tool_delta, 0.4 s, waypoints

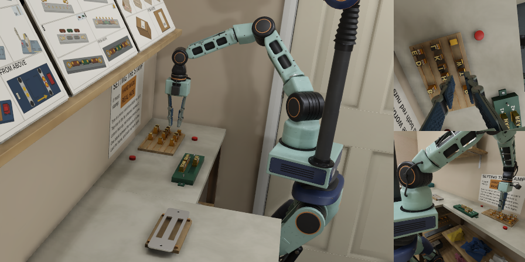R -19 744 2114, 1 100 -1, 98 -1 -19, 24. Base. Camera 1665, 3 35 94, 100 -10 0

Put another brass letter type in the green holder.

R568458519500501501500 B500500500
